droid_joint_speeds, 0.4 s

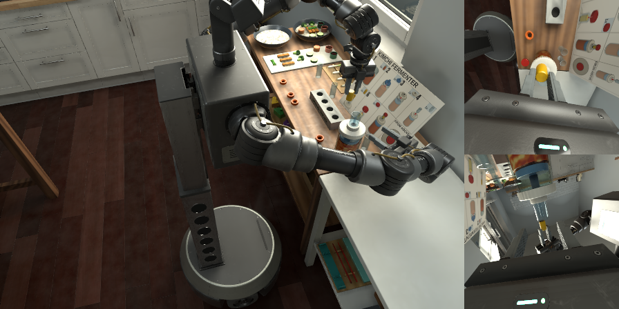R joints 73 23 -94 45 -51 86 21, 582 -113 216, -34 94 -1, -94 -34 0, 60. L joints 118 3 -113 88 -70 29 -108, 535 49 306, -1 0 -100, 98 -20 -1, 24. Torso joints 788. Base. Camera -103 -843 1099, 12 66 -74, 97 -24 -5

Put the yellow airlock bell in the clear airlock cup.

[0.00, -0.01, 0.01, 0.00, -0.01, -0.02, 0.00, 0.46, -0.11, -0.30, -0.05, -0.31, 0.07, 0.01, -0.13, 0.86, 0.000, 0.000, 0.000, 0.000]
